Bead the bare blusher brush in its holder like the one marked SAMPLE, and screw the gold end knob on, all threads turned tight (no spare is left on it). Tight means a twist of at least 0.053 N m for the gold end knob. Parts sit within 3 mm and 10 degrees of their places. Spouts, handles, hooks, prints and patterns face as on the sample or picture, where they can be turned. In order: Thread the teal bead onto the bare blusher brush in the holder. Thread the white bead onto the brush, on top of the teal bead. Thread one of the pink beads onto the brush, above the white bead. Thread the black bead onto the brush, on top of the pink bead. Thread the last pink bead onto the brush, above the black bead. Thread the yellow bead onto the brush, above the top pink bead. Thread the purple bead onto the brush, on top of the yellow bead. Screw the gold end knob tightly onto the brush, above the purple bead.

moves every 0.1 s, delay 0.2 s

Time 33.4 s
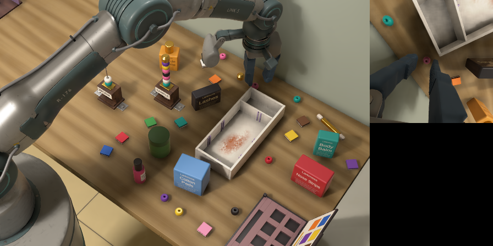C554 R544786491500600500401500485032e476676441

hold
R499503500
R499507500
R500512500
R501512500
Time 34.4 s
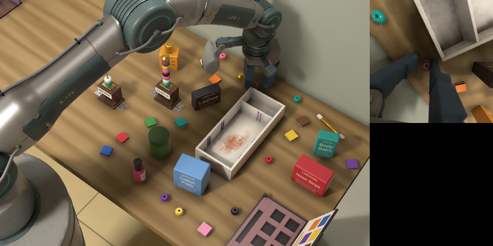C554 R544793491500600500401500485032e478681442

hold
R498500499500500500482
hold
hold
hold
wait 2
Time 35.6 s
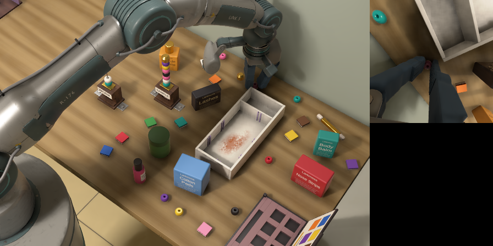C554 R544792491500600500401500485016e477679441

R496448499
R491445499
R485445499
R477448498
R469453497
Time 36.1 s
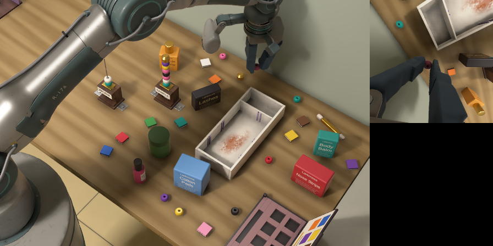C554 R542768491500600501401500485016e470664437

R461460497
R454467496
R449475496
R446483495
R444488495
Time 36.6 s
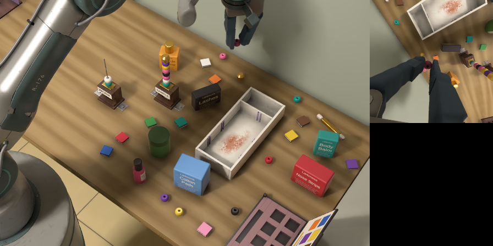C554 R524747490501600501401501485016e455644432

R444491495
R444491495
R444492494
R443492494
R444492495
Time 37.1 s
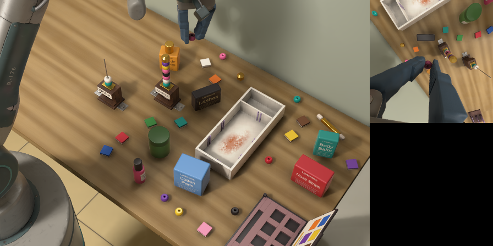C554 R496742488501600500401501485016e437630425

R444492495
R444494495
R444497494
R444500495
R450507495
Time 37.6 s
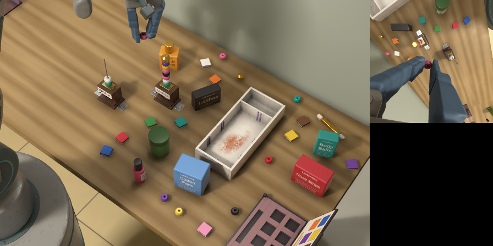C554 R467739485501600500401501486016e421622417

R461517496
R476521498
R490519499
R498511499
hold
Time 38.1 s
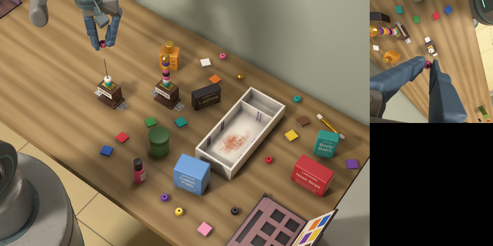C554 R447746484501600500401501485016e416622417

hold
hold
R500499499
hold
R501500498
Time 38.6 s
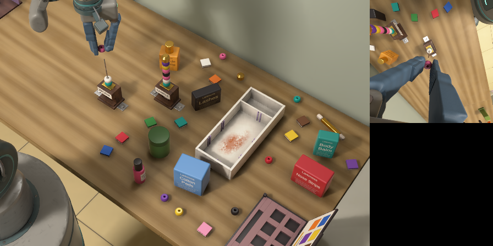C554 R447748484500600500401500485016e417622418

hold
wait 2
R501503497
R501507494
R501509494
R500508496
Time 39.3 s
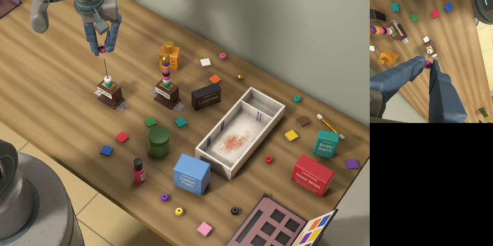C554 R448749483500600500401500485016e417622419

R500507499
R500506499
R500506499
R500507499
R500512499
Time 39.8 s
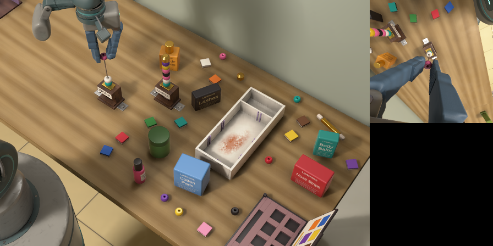C554 R448754482500600500401500485016e418623421

R500518499
R500525499
R499529499
R499527499
R500521499
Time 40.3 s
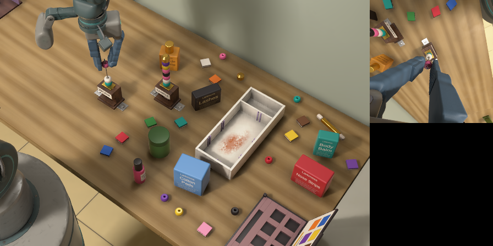C554 R448763482500600500401500485016e422627428

R500511498
hold
hold
hold
R500499499500500500516
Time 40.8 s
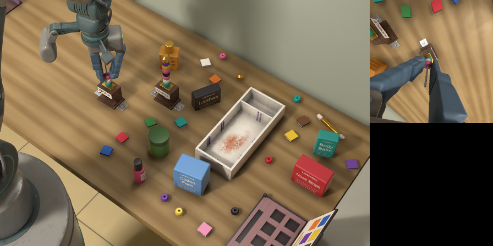C554 R448771482500600500401500485016e424629432

hold
hold
hold
R499498499
R498494499
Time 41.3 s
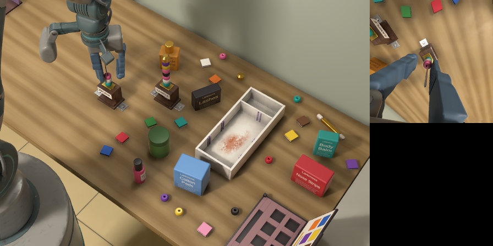C554 R448771482500600500401500485032e424629432

R498486499
R498473499
R500461498
R504454494500499500500
R511456487500498500500
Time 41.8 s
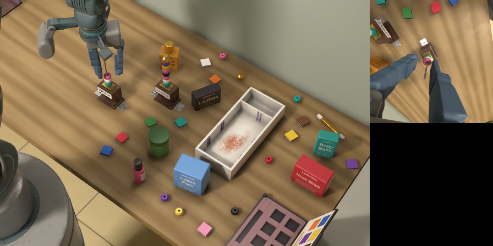C554 R447764482500600500401500485032e420625425

R523472474500496500500
R534490462500494500500
R540502456499492500500
R540504454499490500500
R540505454499489500500
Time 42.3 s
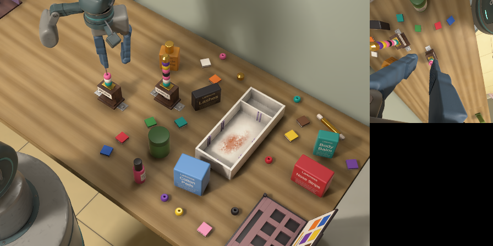C554 R458749471500600501402500479032e420620411

R540505454499489499500
R541505455499488499500
R540505455499487499500
R540505454499487499500
R540505454499487499500
